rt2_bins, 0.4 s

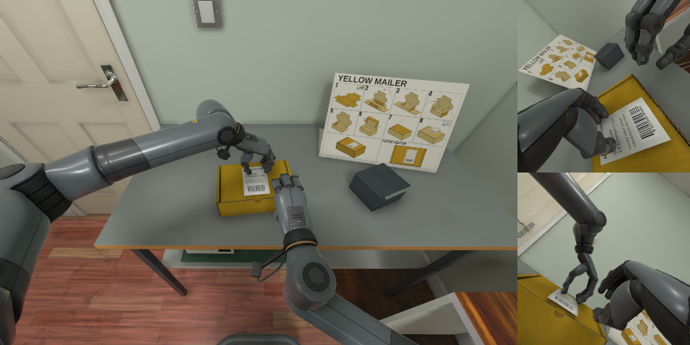R 446 -49 137, 80 8 -59, 59 5 81, 26, tips 17 25 123, 25 68 124, 6 68 125, -14 68 121. L 575 5 91, 2 1 -100, -28 96 0, 37, tips 17 -21 124, 26 -74 124, 6 -74 125, -15 -74 121. Base. Head 0 47. Camera 126 1 555, 68 0 -73, 0 -100 0

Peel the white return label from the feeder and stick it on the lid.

0 139 63 142 127 141 128 187 128 128 128 128 128 128 128 128 128 128 128 128 112 126 149 128 128 128 140 128 128 128 128 128 128 128 129 127 128 128 128 128 128 128 128 128
